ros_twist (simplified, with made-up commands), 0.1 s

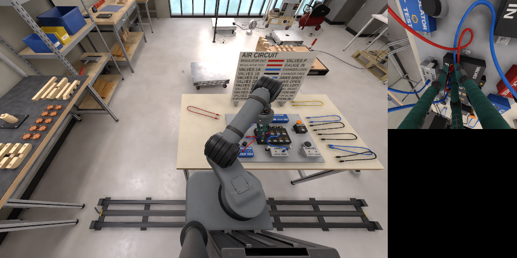R 453 -302 65, -28 -27 -92, 61 70 -39, 23. Base. Head 0 57. Camera 10 169 835, 54 0 -84, 0 -100 0

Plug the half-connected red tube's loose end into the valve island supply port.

twist: {linear: {x: 0.014, y: 0.019, z: 0.068}, angular: {x: 0.00, y: 0.00, z: 0.00}}
gripper: {position: 0.023}
cmd_vel: {linear: {x: 0.000, y: 0.000}, angular: {z: 0.00}}
head: {pan: 0.00, tilt: 0.00}
